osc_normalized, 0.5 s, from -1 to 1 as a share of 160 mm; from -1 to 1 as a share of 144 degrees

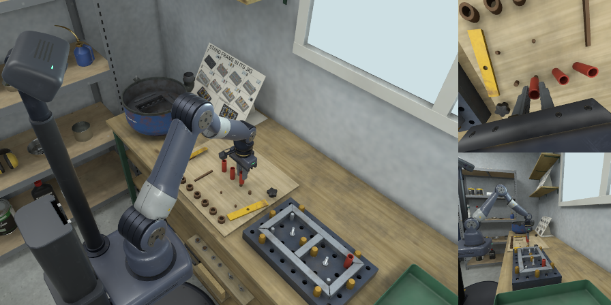R 536 101 83, 0 1 -100, -1 100 1, 20. Base. Camera -157 -660 1169, 46 56 -68, 78 -63 1

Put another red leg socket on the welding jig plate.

[-0.084, -0.550, 0.415, 0.000, 0.000, 0.000, 0.99, 0.000, 0.000, 0.000]
